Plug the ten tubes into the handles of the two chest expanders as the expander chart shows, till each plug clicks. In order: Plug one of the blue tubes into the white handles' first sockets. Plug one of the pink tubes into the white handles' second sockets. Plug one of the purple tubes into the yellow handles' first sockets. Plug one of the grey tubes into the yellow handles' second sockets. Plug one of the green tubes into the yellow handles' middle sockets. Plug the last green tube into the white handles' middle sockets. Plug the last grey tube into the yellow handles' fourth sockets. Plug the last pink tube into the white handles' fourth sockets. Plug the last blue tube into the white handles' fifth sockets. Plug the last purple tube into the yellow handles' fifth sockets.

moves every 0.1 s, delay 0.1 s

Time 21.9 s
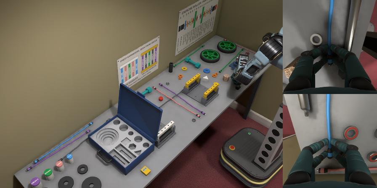C543 R751856737497600497429500571002t519490632i519508632m481512630r481488630e801765691 L685856669503600504572500431002t518507633i519490632m481489631r481512630e662784596

R500494499 L499496499
R500488499 L499490499
R500478499 L499479498
R501470499500500501500 L499470497501500499500
R498466498500500502500 L499466496504500498500e487499490
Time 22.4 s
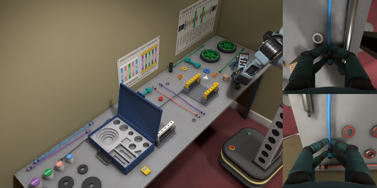C543 R751851737497600497429500571002t519490632i519508632m481512630r481488630e803764692 L685852669503600504572500431002t519507633i519490632m481489631r481512630e661784595

R495467497499501504500 L499468495507500497500
R491474496498502507500 L499475493511500495500
R488482495497503510500 L499482492515500493500
R485488493497503512500 L500487492518500492500
R483491493497503513500 L500490492520500491500
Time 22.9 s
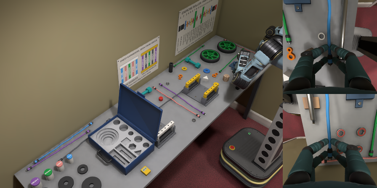C543 R748840736489599495431496572002t519490632i519508632m481512630r481488630e809758692 L685841668509598516572505431001t519507632i519490632m481489631r481512630e656784586

R483493492497503513500 L501492491521500491500i500540470
R483493492497504514500 L500492491521500491500
R483493492497504514500 L500492491521500491500
R483493493497503514500 L500492492521500491500
R483493493497503513500 L501493492522500491500
